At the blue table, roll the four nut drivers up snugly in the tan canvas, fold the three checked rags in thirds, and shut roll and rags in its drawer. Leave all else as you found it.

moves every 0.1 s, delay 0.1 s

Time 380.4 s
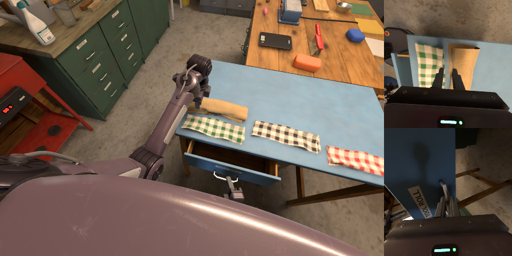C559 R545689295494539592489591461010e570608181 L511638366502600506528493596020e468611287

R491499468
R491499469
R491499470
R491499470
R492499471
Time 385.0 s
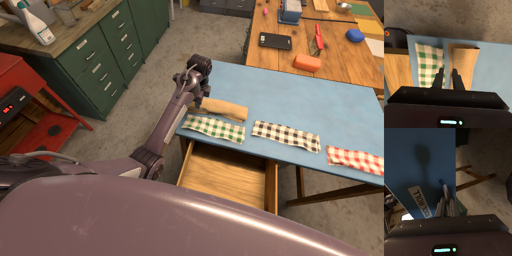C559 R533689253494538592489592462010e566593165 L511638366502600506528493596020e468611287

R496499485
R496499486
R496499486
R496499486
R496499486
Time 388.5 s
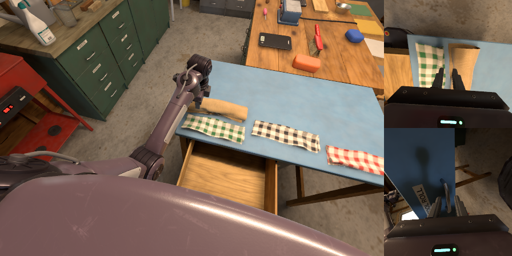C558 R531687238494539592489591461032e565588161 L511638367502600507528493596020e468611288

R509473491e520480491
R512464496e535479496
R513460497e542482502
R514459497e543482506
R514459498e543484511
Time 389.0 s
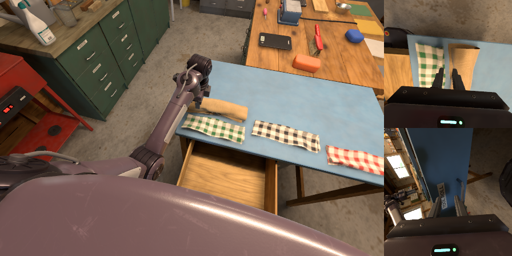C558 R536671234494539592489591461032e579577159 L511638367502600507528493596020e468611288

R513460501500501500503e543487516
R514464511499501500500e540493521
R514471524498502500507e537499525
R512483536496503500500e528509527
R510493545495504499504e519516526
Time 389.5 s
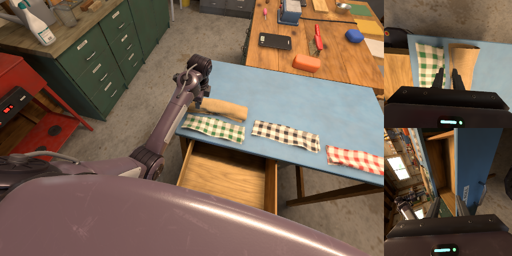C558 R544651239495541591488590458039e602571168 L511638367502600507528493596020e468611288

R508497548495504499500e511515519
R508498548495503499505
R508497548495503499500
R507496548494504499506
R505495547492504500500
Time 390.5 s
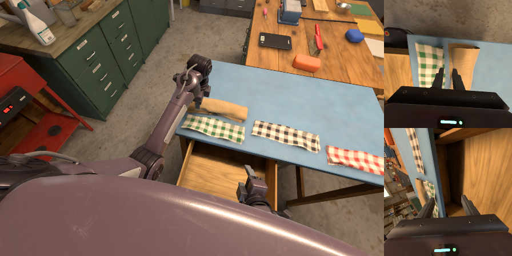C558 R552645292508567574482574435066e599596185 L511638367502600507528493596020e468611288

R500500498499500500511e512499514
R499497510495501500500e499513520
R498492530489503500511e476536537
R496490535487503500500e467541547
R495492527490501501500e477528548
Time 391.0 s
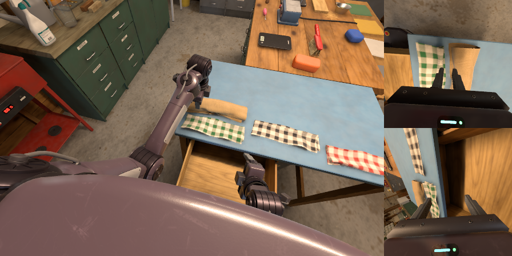C558 R551643300509575566480566428088e596606199 L511638367502600507528493596020e467611288

R494495518493501501500e496513554
R496495515494501500500e515498566
R498494516493501500511e521488562 L500498498500500500513
R500494525490502500500e509490550 L502500501
R499492536487503500503e487501542 L504500505499500500526
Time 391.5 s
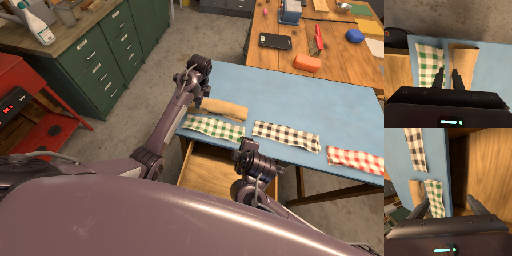C559 R550640312510584553477554419099e597610229 L511638366502600506528493596020e468611287

R498492540486502501500e470508536 L505499508
R498494537488501502500e464509531 L505499509499500500526
R498496535490500503500e465506529 L505499508
R500497534492500503503e466501529 L505499506499500501513
R501498534492500502500e466497530 L506498507
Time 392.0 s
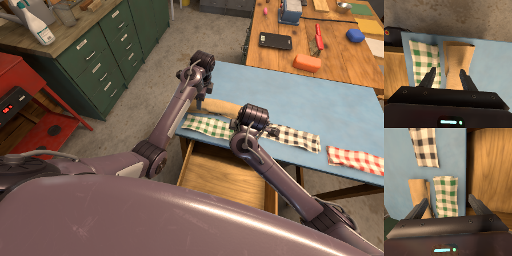C559 R550637333509595531474532409102e584612249 L514638370502600505528495596059e471608291

R502500534492500502500e467494530 L507499508499500500512
R502501534492500502500 L506500508
R502501534492500502504 L506499508499500500513
R502500534493500502500 L505499507
R502500534493500502500 L505498507499500500513
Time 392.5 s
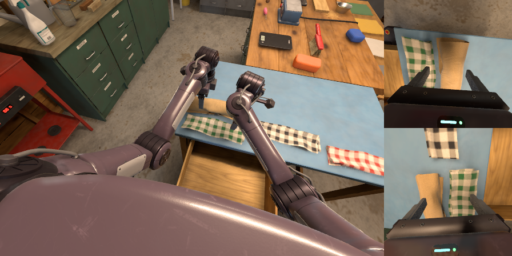C559 R551638352504599514473515405109e567607266 L518638375501600502528498596097e474603296

R503500534492501502500 L506499507499500500500
R504500534492501502500 L507499508499500501500
R501500524495500502500 L504499505
L502499501500500500500
hold
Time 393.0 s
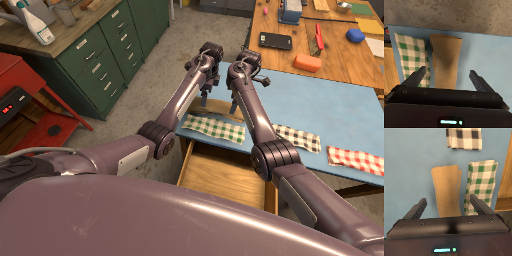C559 R552639370499600498472498404109e553589283 L521638379500600500528500596110e477597301

hold
hold
hold
R501499500 L499499500
R501499500 L498499500
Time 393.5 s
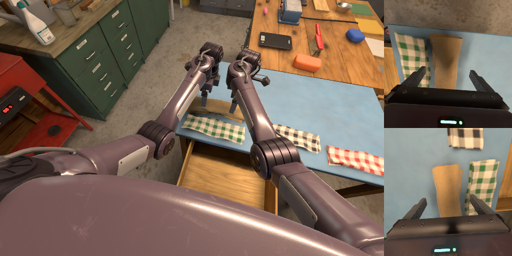C559 R552638370499600499472499404109e553589284 L521638380500600500528500596110e477597301

hold
L500499499
hold
hold
hold
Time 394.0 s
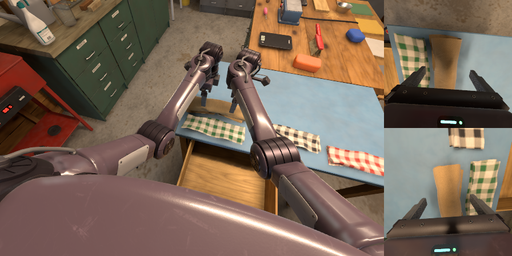C559 R552639371499600500472499404109e553589284 L521638380500600500528500596110e477597301

hold
Re502502499
Re504505496
Re503504497
Re502503498
hold
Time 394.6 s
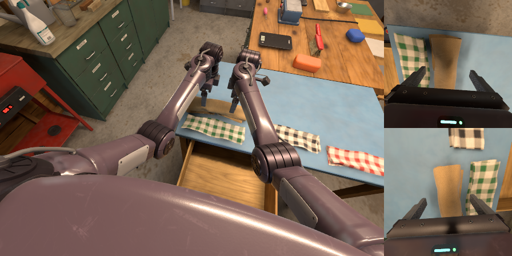C559 R552639371499600500472499404109e554592282 L521638380500600500528500596110e477597301

R501502499500500500494e501500500 L499502499500500500494
R501509500e501500500 L500510499
R501514500500500499500e500498502 L501517499
R500516500e498496503 L501518499500500500494
R500515500e498495503 L501516500
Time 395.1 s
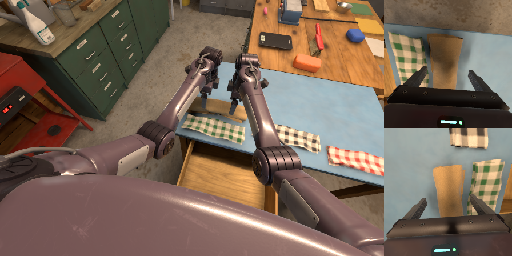C559 R552643371500600499472499404103e555593281 L521643380500600500528500596099e477597301

R500513499501500500494e499496503 L500514499500500500495
R500512499 L500512498
R500512498500500500497 L500512498
R500511498 L499512499
R500511498 L499512499
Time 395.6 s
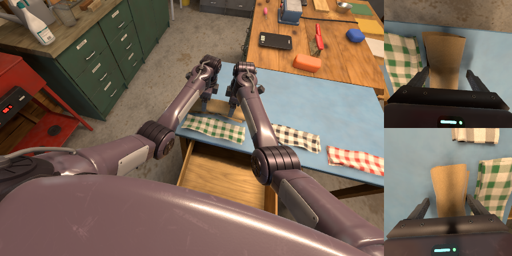C559 R552651372500600499472499404094e554593281 L522651381500600500528500596094e477598301

R500510498 L500510498
L500504498
R500500498
hold
hold
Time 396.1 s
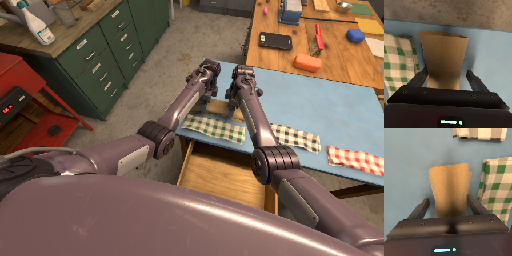C559 R552655372500600500472500404094e554593281 L521655381500600500528500596094e477598301

hold
hold
R500498498
L499498498
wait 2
R500499498501500500494 L500499498500500500494
hold
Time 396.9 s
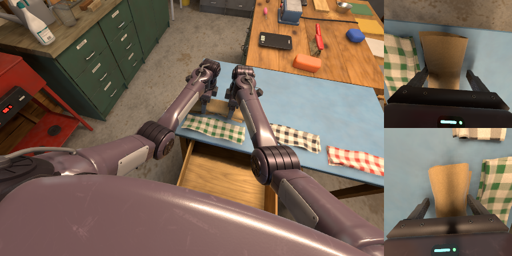C559 R552655372500600500472500404094e554593281 L521655380500600500528500596094e477598301

L500499498
hold
hold
hold
R500499498500500500494 L500499498500500500494
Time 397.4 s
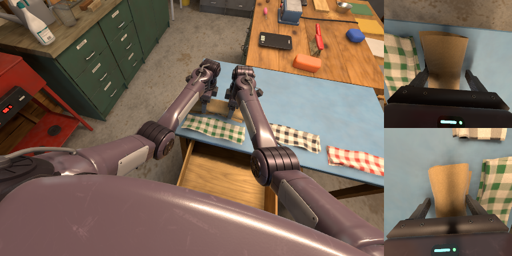C559 R552655372500600500472500404088e554594280 L521655380500600500528500596088e477598301

L500499499
R500498499500500500494 L500499500500500500494
hold
R500499499500500500494 L500499500501500500494
R501499499
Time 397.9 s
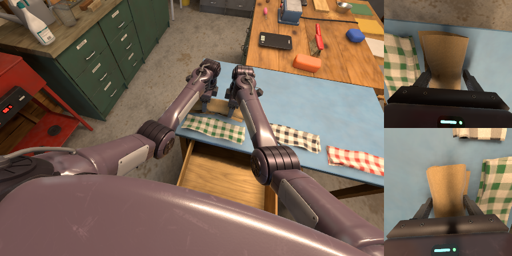C559 R552655372500600500472500404076e554593281 L522655381500600499528501596076e477597301

R501499500500500500494 L499499500500500500494
hold
R500499500500500500494 L500499500500500500494
hold
R500499499501500500494 L500499499500500500494
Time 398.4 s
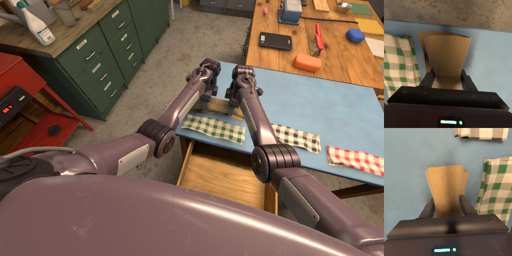C559 R552655373500600499472499404059e554592282 L522655381500600500528500596058e477597302

R501499499 L500499500
R501499499500500499494 L500499500500500500494
hold
R500498500500500500494 L500499499501500500494
hold
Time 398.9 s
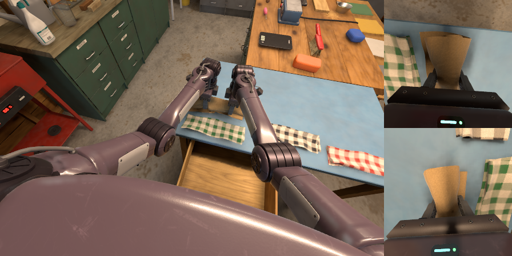C559 R553655373501600500473500404049e554592282 L522655382500600499528501596046e477596302

R501499499 L499499499500500500497
R501499499
R501498499500501500494 L500499499
R501498499
L499499499
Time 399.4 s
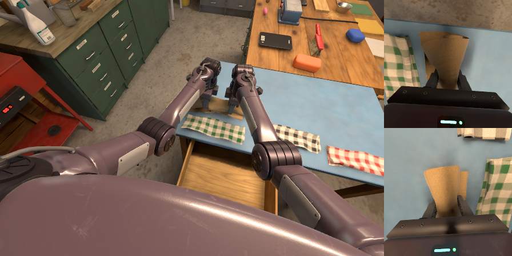C559 R553655374500600499473500404048e554590283 L522655383500600500527500596039e477595303

hold
L499499498500501500494
hold
L499499498500500500500
hold
hold
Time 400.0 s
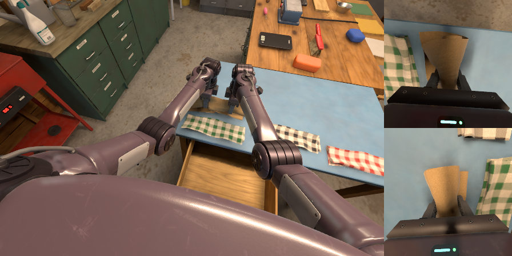C559 R553655374500600499473499404047e554590283 L522655383500600500527500596037e477595303

R501499498501500500504
L500499498500501500494
hold
hold
hold
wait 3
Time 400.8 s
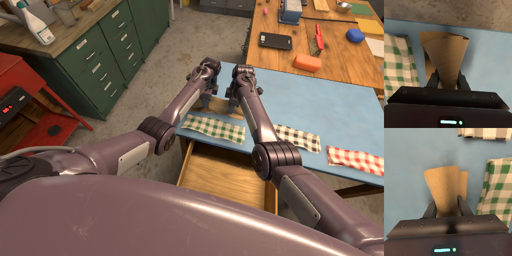C559 R553655374500600500473500404046e554591283 L522655383500600500527500596037e478595303

hold
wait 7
R500499499500501500492 L499499497500501500492
hold
hold
R501498498
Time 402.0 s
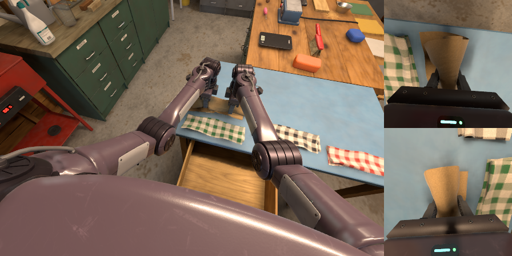C559 R553655374500600500473500404046e554590283 L522655383500600500526500596036e477595303

R501496498 L500496497500502500500
R500493498 L500493496
R500491498502500499500 L499492496501502500500
R500491498 L499492496
R500491498501501500500 L500492496
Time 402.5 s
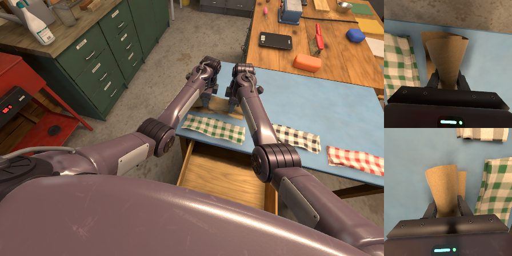C559 R552653373501600501473501404046e554592282 L522653382500600501526499596036e477596302

R501491499501501500500 L500492496
R501492499 L500492496501502500500
R501491498502501500500 L500493496
R500491498 L500492496
R500491499 L500492496
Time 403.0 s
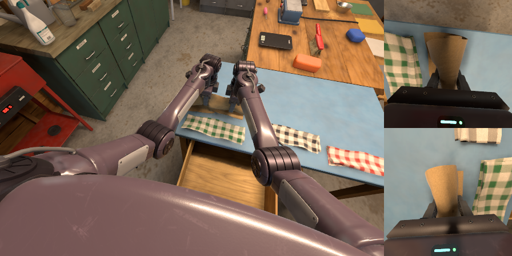C559 R552649372501600502473502404046e554594280 L522649382501600503526497596036e476597301

R501491499501500499500 L500492496501502500500
R501492499 L500493496
R500494499 L500495496
hold
hold
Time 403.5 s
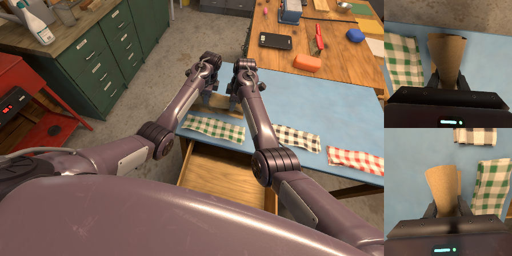C559 R552647372501600502473502404046e555594280 L522646382501600504526496596036e476598301

R501498500
hold
R501497500502501500500
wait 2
Le507495502
hold
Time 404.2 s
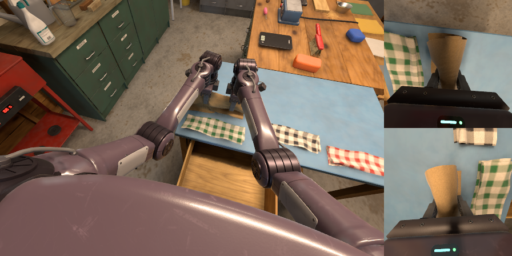C559 R552646372501600503473503404046e555595279 L522646382501600504526496596036e476598301

R501495499 L500496496500502500500
R500490499502501500500 L499491496501502500500
R500486498503501499500 L499487495502502500500
R500484498 L499486494
R500484498503501500500 L499486495501501500500
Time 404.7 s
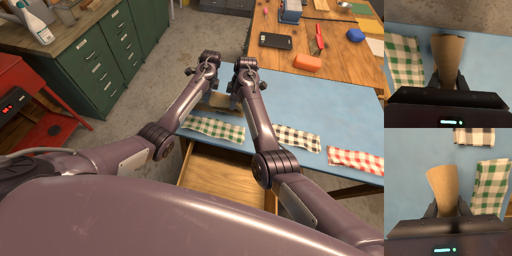C559 R552643372502600505473505404044e555596278 L522643381502600506527494596034e476599299

R500484498503501500500 L499486495502501499500
R500485498503501499493 L499486495502502499493
R500485497503501499500 L499486495502502500500
R500485497 L499486494
R501485496503500500500 L500486494502501500500
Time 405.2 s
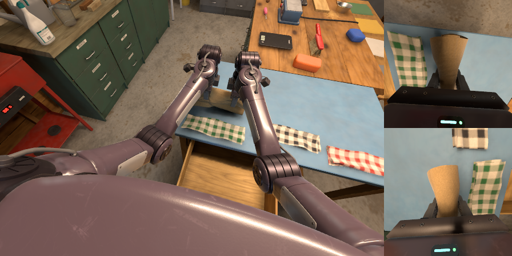C559 R552636371503600509473509404044e556598277 L521636380503600509526490596034e474601299

R501485495504501499500 L500487493
R501487494503501499500 L500488491502502500500
R501487493503500499500 L500488490503502500500
R501487490503500499500 L500488487503502500500e495502499
R501487487504501500493 L501488484502502499500
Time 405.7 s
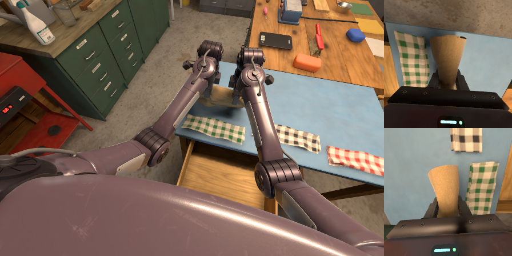C559 R552630368504599513474514405043e558601274 L521630378504599514526485595033e472603297

R502489483504501500500 L502490481502502500500
R503491481503500499500 L502493478502502500500
R503493479503500499500 L503495477502502500500
R504496479 L503497476502502500500
R504498478503501500500e510510485 L503499475
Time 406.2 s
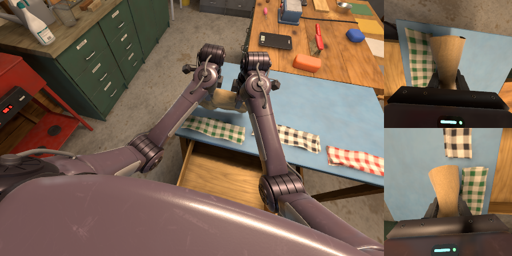C559 R553626360506598518474518405042e561607266 L522626370506598519526480595033e467607294

R504498478 L503500476501502500500
R504498479503501499500 L503500476502502500500
R503498479 L502500476502501500500
R503499479503501500500 L502500476501501500500
R504499479503500500500 L503500476501502500500
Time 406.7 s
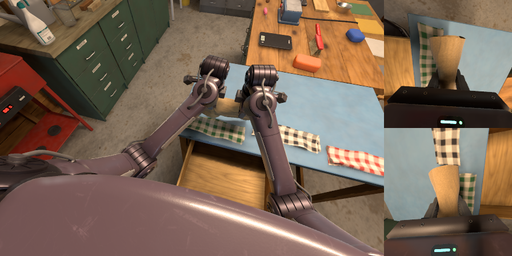C559 R555626347507597522474523406042e567613256 L524625357507597523525476594033e461611289

R504499479503500500500 L503501476502502500500
R503499478503501499500 L502501475
R502499478 L501501476501502500500e489502498
R503500478502501500500 L501502475501502500500e489501499
R503501478502501500500 L501502475501501501500e490502497
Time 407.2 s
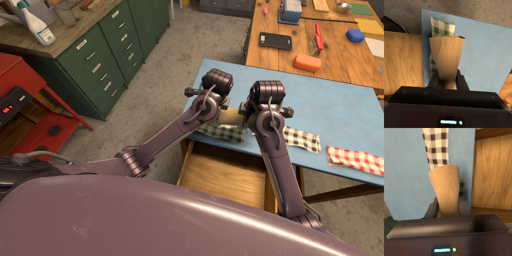C559 R556626336508596526474527407042e571617245 L525626345508596527525472593033e455614287

R502501477502501500500 L501502474501501501500e491502496
R502501476502501500500 L501503473e491502496
R502501476 L500504473500502500500e491502497
R501502476502500500500 L500504474e490501497
R501502477 L500504474501502501500e491500498
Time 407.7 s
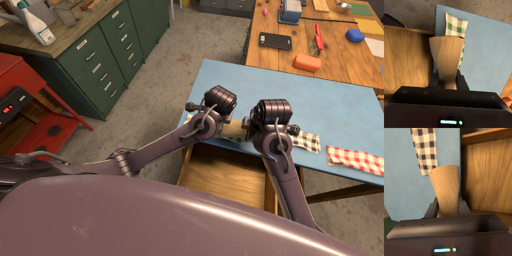C559 R557628323508596528474529408042e576619233 L526628333509595529525470592033e448614286

R501502477502501499500 L500504474e491500499
R501503477 L499505474
R501503477 L499505474500502500500
R501503477502501500500 L500505474501501500500
R501505476 L499506474
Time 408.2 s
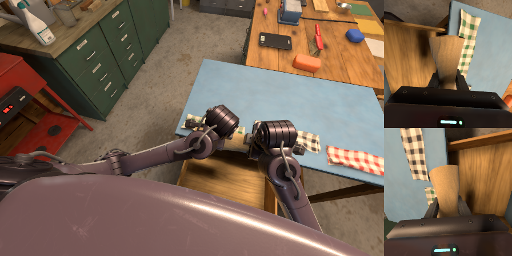C559 R557631310509595530475531408042e581618219 L527630320510595531525468591033e443614285

R500506477 L499508474501502501500
R500508478502501500500 L499510475
R500510480 L498511477
R500511481 L498513478
R499512483500500500500 L498514480e496498503
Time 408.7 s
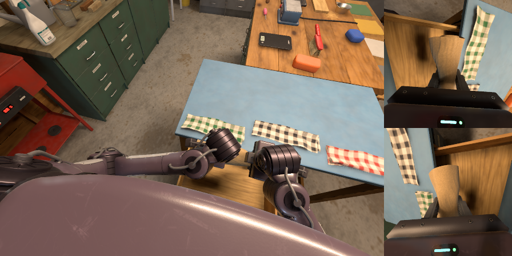C558 R557636298509594532474533409042e587613204 L527635308510594533525466591033e438613287

R499513485499500500500 L498515481498502501500e498501498
R499513486498501501500 L497515483496502502500e498505489
R498514487497501501500 L497516484496502502500e498506486
R498515488497501501500 L497517485496501502500
R499515490497500501500 L497517486496501502500
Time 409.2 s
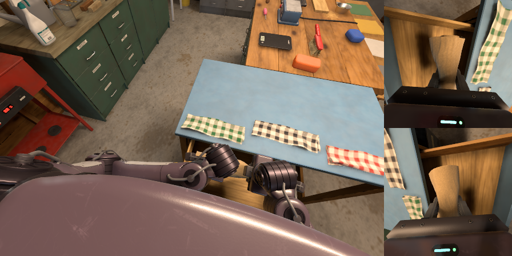C558 R557644290509596528474529408042e589609195 L526643300508595529525470592033e436614285

R499515491498500501500 L497517487497502501500
R498516492498501501500 L497518489497502501500
R498517493498501501500 L496519490496502502500
R498517493497501501493 L497518490496502501493
R498517493497500501500 L498518491497501501500
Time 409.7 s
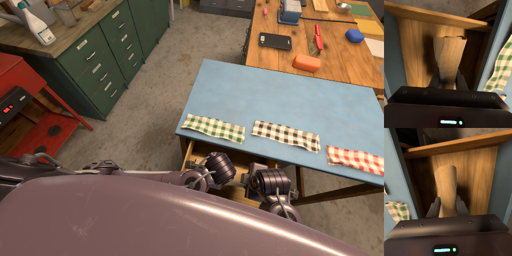C558 R556653285507597522474523406036e584608189 L525654294506597522526477594030e435616278

R497518492498500500493 L498517491497501501493
R498511495499500500493 L498511493
hold
R499499500500500500493
hold
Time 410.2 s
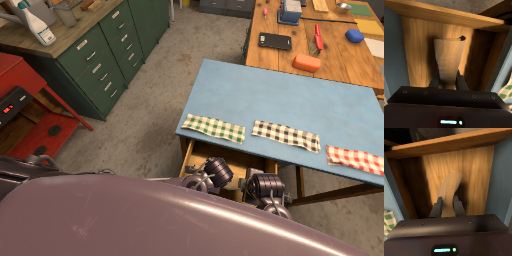C558 R555661282506598518473519406026e579608187 L524661292505598519526481595030e434618272

R499499499 L499499499500500500500
R499499499
R499499499500500500493 L500499499
hold
R499499499500500500496 L500499499500500500493
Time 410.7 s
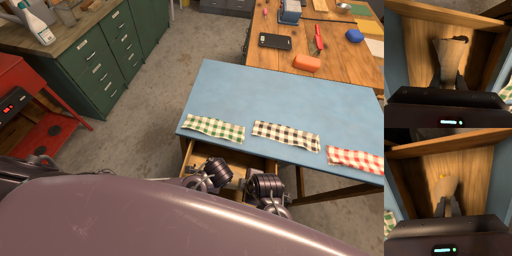C558 R555661282506598518473519406012e580608187 L524661292505598519525481595029e434618272

hold
R499500499500500500497
hold
hold
hold
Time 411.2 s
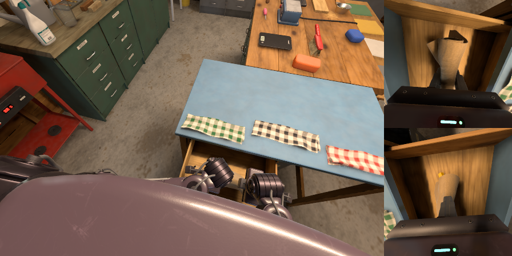C558 R555661282506598518473519406000e580608187 L524661292505598518525481595028e434618272

hold
hold
hold
hold
hold
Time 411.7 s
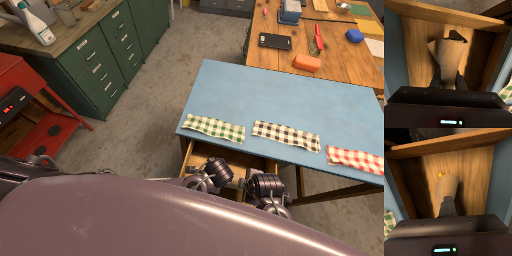C558 R555661282506598518473519406000e580608187 L524661292505598519525481595028e434618272

hold
hold
hold
hold
hold
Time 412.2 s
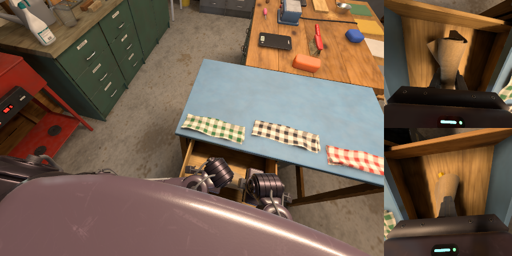C558 R555661282506598518473519406000e580608187 L524661292505598519525481595028e434618272

hold
hold
hold
hold
hold
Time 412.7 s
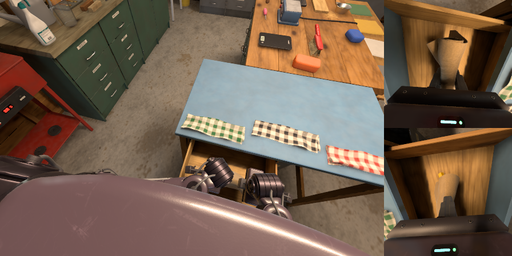C558 R555661282506598518473519406000e580608187 L524661292505598519525481595028e434618272

hold
hold
R499501501499500500534 L498501500
R498502502499500500540 L497505500499501500500
R498503502499500500540 L497506500
